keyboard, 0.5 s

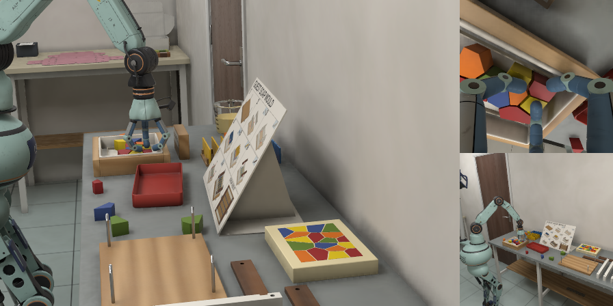R -249 539 2056, 1 100 -1, 16 -2 -99, 32, tips 0 -23 132, 21 11 133, -22 12 133. Base. Camera 586, -1 26 97, 100 3 0

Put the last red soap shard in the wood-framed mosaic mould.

> r24 thumb 0 -1 1
